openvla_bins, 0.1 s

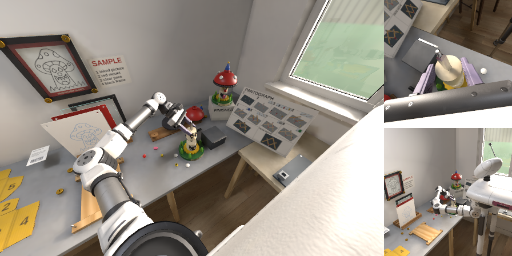R -6 7 687, 72 64 27, -32 65 -68, 52. Base. Head -31 43. Camera 1413, 0 -74 -68

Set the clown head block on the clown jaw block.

128 132 132 128 128 128 97 128 128 128 128 128
